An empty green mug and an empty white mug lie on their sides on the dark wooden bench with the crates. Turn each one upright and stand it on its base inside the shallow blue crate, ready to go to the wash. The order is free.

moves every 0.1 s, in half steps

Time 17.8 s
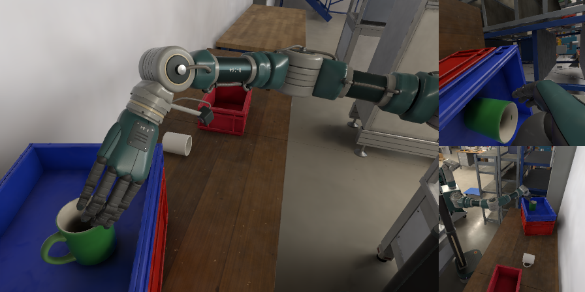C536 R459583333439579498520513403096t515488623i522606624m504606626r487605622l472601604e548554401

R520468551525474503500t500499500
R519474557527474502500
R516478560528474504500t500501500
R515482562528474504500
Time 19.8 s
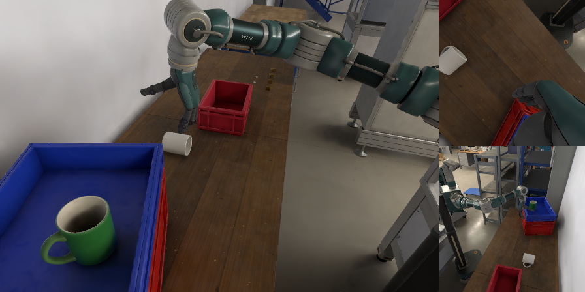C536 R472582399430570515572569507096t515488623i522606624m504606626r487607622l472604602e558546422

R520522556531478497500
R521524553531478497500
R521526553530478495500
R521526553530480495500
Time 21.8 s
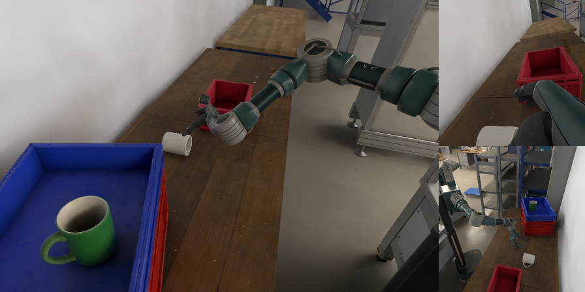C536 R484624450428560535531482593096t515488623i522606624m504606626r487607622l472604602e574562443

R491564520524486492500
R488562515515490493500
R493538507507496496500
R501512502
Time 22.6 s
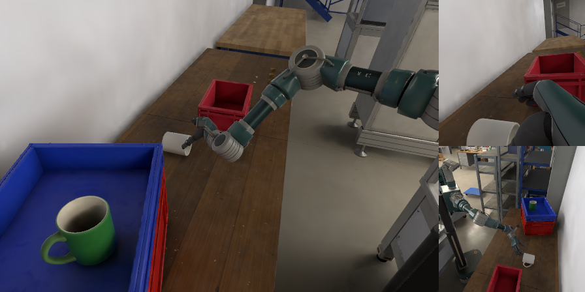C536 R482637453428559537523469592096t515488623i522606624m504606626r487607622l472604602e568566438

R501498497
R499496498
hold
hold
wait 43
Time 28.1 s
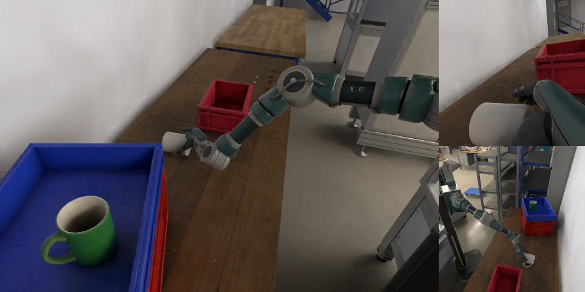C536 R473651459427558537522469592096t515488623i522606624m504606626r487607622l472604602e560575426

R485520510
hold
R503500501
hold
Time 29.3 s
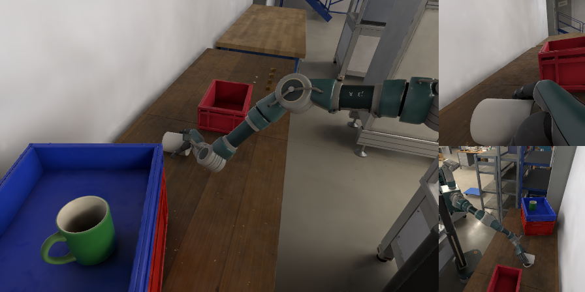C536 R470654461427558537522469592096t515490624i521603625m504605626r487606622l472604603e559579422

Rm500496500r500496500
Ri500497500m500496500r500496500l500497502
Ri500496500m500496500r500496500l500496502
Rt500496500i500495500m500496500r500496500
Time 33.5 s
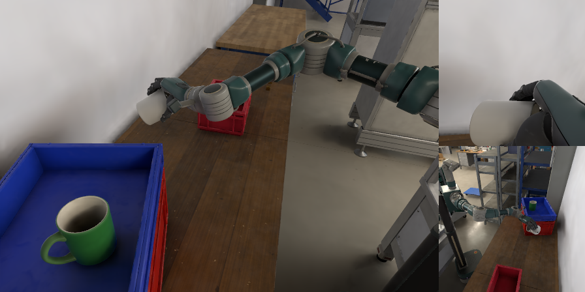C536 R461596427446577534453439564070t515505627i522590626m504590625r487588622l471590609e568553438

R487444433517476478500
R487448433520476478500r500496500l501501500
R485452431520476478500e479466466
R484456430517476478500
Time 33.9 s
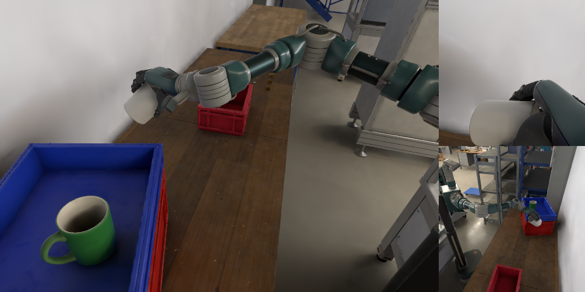C536 R457585413454581535433442546070t515505627i522590626m504590625r487588622l472591609e564547432

R485456427517478478500t501539495i498476498r500495500l501496501
R486460424517478478500
R485464422517476478500
R483470423517476478500m501489499r501497500l501501500
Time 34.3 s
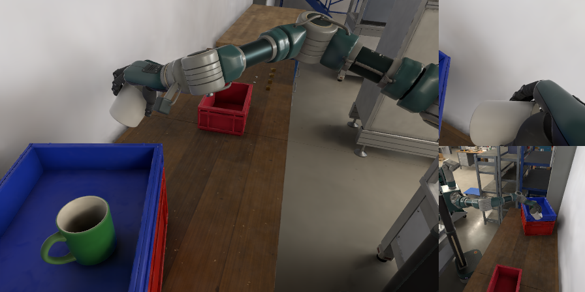C536 R453576395463584539415452523070t515505626i521590626m504590625r487587622l472589609e559540422

R482474422518476477500
R483480419518476477500
R484486418517476478500r500496499l501497501
R484494418517476478500
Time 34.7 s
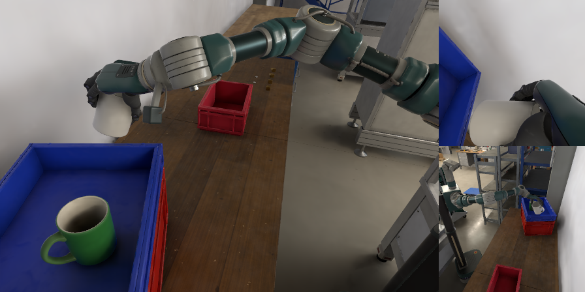C536 R448573378471585544406467502070t515505626i521590626m504590625r487588622l472591609e554536406

R484500421517478478500
R485520427517476478500t499540496r501499500
R487540437517476478500
R492560458517478478500
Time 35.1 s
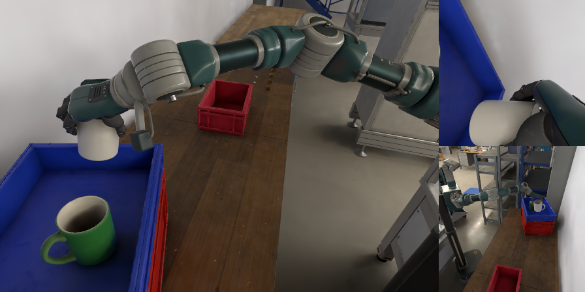C536 R444577363478584550403486482070t516505626i521590626m504590625r488588622l472590609e549538389

R497572476514480482500t499540495r500496500l502499500
R502570492510486489500
R504560500
R506534501
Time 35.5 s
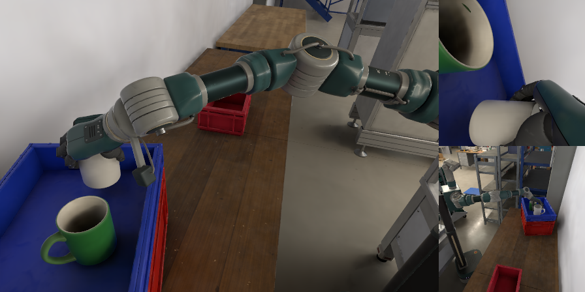C536 R443593360481582555404497471070t516505626i521590626m504590625r487587622l472590609e547545384

Rr500498500
R508494497500500500500
hold
R506496499
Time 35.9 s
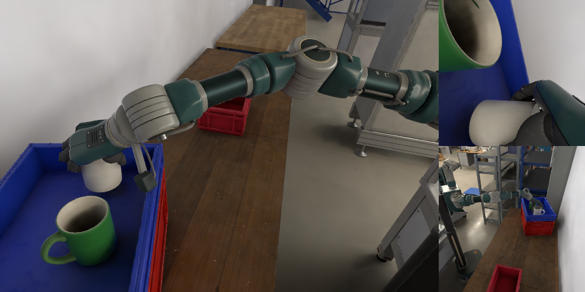C536 R443594360481582555404497471070t516505626i521590626m504590625r487588622l472590609e547546384

hold
hold
R507496500
Rt498540495i499477499r501497500
R507496500
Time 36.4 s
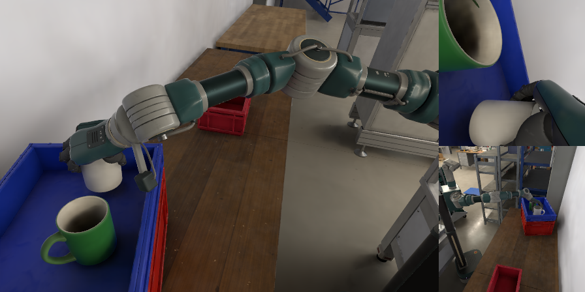C536 R443594360481582555404497471070t516505626i521590626m504590625r487588622l472590609e547546384

hold
hold
R506508499502500499500
R506520499
R506522499504500500500
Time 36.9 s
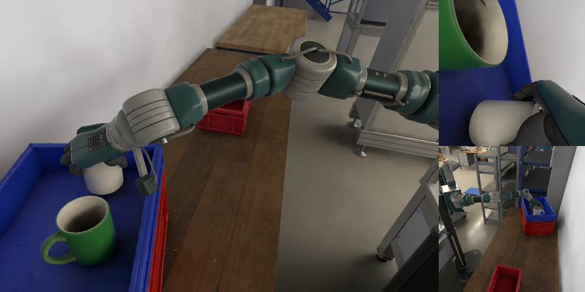C536 R443597360482581555404498471070t516505626i521590626m504590625r488588622l472590609e547547383

R504518500
R506516499
R507512500
Rt498540495r500496500l503499500
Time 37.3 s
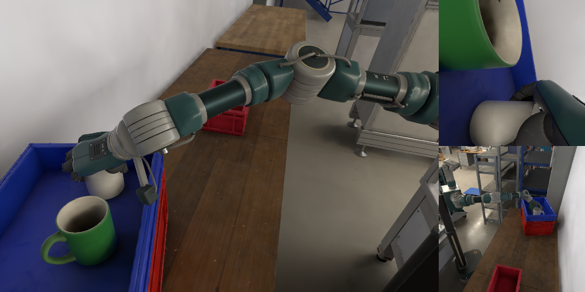C536 R443600360482580556404498471070t514505626i521589626m504590625r488588622l472591609e547548383

hold
R504506502
hold
hold
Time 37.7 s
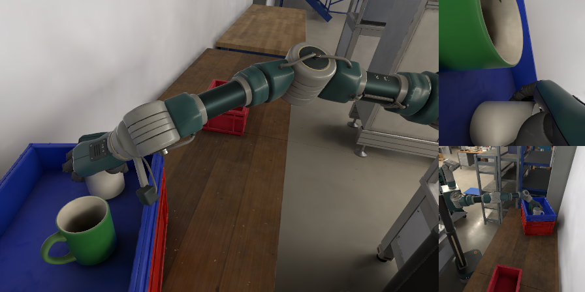C536 R443600360482580556404498471070t513504626i521589626m504590625r488588622l473591608e546549382

Rt501531498i499483499m500492499l501498501
Rt500510501i500494500m500497500r500499500l500499500
R504502502t500499500i500501500m500501500r500501500l500501500
Rt500499500i500501500m500501500r500502500
Rt500499500i500502500m500502500r500502500l500503499
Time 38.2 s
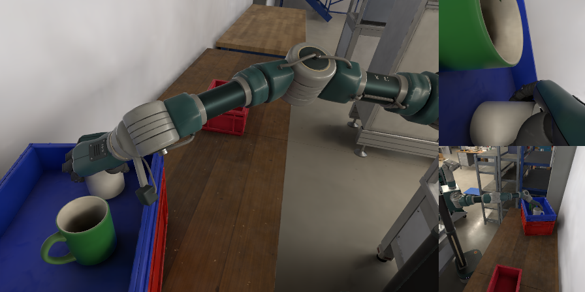C536 R443600360482580557404498471075t513501626i522591626m504591625r487589622l472593608e546549382

R507496500t500499500i500502500m500503500r500503500l501501500
R510472494t500495499i500507500m500507500r500507500l501506497
R515446486t501490498i499513499m500514500r500515500l500510495
R523424476t502489498r500512500l499511494
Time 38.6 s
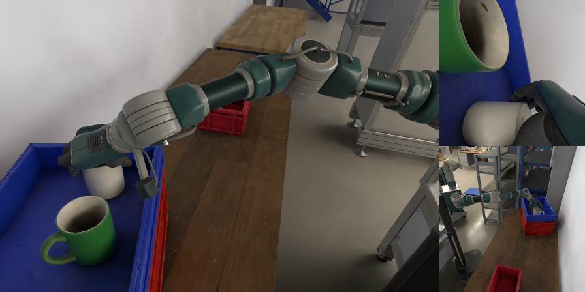C536 R444595359482580557404498472087t513497625i522599626m504599626r487597622l473596606e547546383

R534416474t502492498r500509499
R544414475t501496499r500504499
R551420480i500501500
R554432485
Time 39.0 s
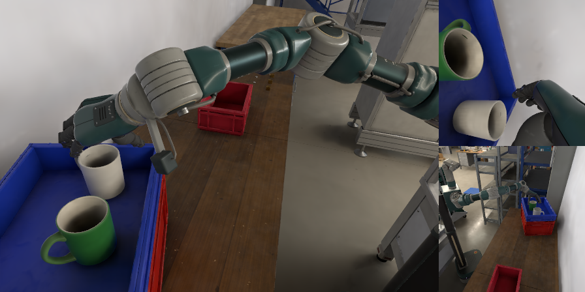C536 R452578353482580556404498471096t515489623i521605624m504606625r487607621l473601604e550536386

R553446491e514462519
R535470495
R515490498
hold
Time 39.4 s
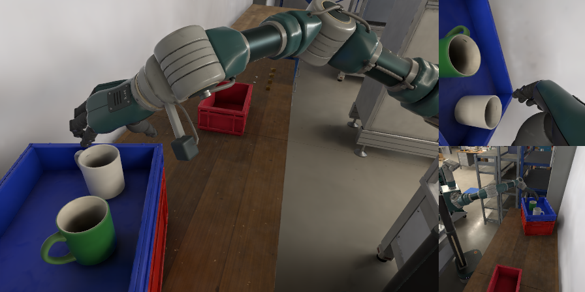C536 R459571352482581556404498472096t515488623i521605624m504606625r487607621l473601604e552530390

hold
hold
R506496499
hold
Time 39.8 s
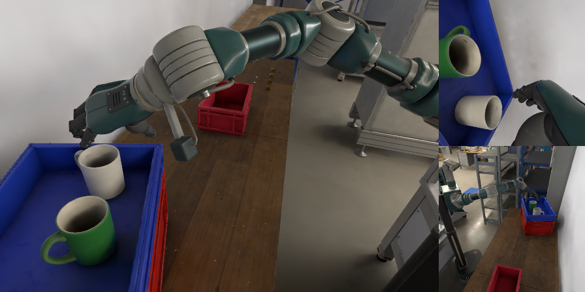C536 R459571352482581557404499472096t515488623i521605624m504606625r487607621l473601604e552530389

R505496497
hold
hold
hold
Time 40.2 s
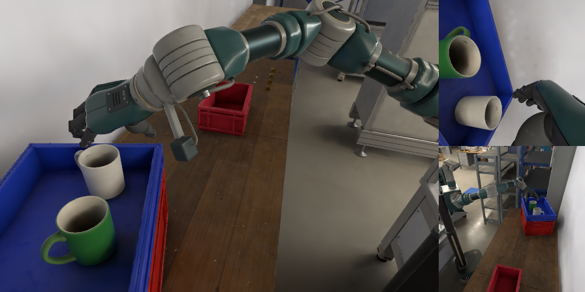C536 R459570352482581557404499472096t515488623i521605624m504606625r487607621l473601604e552530389

hold
hold
hold
hold
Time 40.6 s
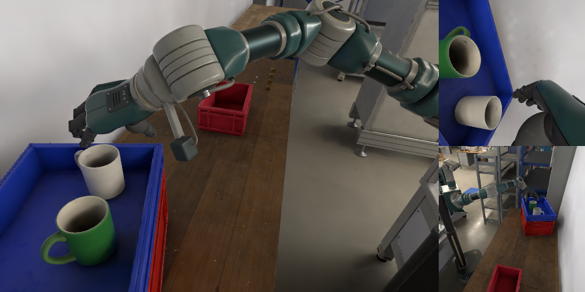C536 R459570352482581556404499472096t515488623i521605624m504606625r487607621l473601604e552530389

hold
hold
hold
hold
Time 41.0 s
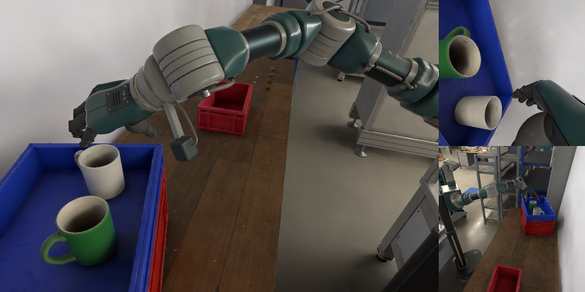C536 R459570352482581556404499472096t515488623i521605624m504606625r487607621l473601604e552530389

done
